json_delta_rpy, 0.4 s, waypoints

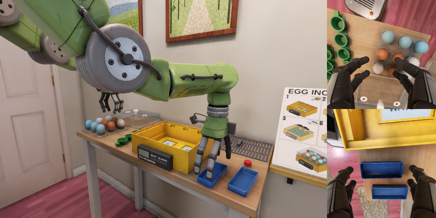R 474 -209 50, 0 0 -100, 99 16 0, 126, tips 18 -72 146, 18 72 147, -18 72 147, -18 -72 147. L 403 385 125, 0 0 -100, -40 91 0, 56, tips 18 36 147, 18 -36 147, -18 -36 147, -18 36 147. Base. Camera 52 -463 320, 63 75 -21, 76 -65 0

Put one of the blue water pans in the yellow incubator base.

{"right": {"position": {"x": -0.2, "y": 1.1, "z": -30.0}, "rotation": {"roll": 0.4, "pitch": 0.2, "yaw": -0.5}, "thumb": {"thumb_x": 0.0, "thumb_y": 0.4, "thumb_z": 0.7}, "index": {"index_x": 0.0, "index_y": 0.3, "index_z": -0.1}, "middle": {"middle_x": 0.0, "middle_y": 0.3, "middle_z": -0.1}, "ring": {"ring_x": 0.0, "ring_y": -0.3, "ring_z": -0.1}}, "left": {"position": {"x": -0.2, "y": 0.1, "z": 0.0}, "thumb": {"thumb_x": 0.0, "thumb_y": 0.3, "thumb_z": 0.0}, "index": {"index_x": 0.0, "index_y": -0.9, "index_z": 0.1}, "middle": {"middle_x": 0.0, "middle_y": -0.8, "middle_z": 0.1}, "ring": {"ring_x": 0.0, "ring_y": 0.9, "ring_z": 0.1}}}
